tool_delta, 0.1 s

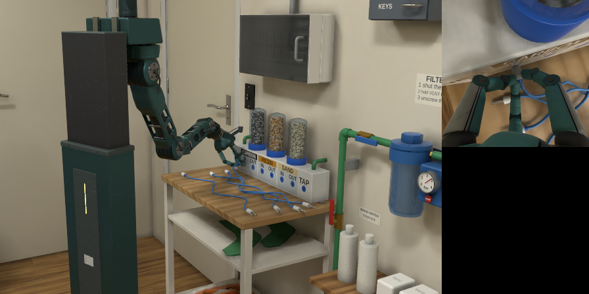R 78 613 2324, 54 84 5, -23 21 -95, 5, tips 0 -7 146, 17 10 153, -5 3 147. Base. Camera 662, 0 23 97, 100 0 0

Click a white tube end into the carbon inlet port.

R501501498500501500495t500492503i491495494m496502501 B500500500
